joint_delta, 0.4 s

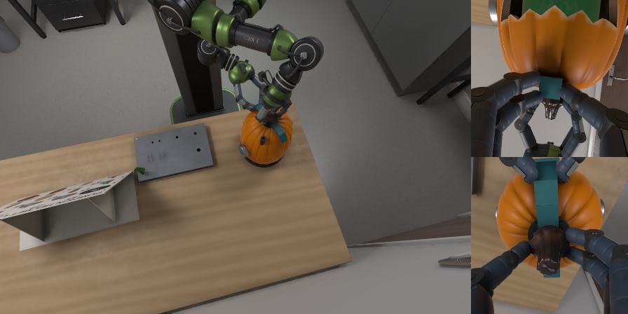R joints -52 37 58 -37 -112 -71, 481 189 253, 0 0 -100, -40 92 0, 35, tips 0 -28 145, 12 25 146, -12 24 146. L joints -53 -21 100 -71 -104 3, 406 160 217, 91 22 -34, -24 97 0, 18, tips 0 19 145, 12 -18 146, -12 -15 146. Torso joints 819. Base. Camera 851 -20 959, -35 9 -93, 23 97 1

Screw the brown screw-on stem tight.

R499495515493504474486t500501500i500500500m500499500 L501500500500502499485t500489496i500511496m500507498 B500500500
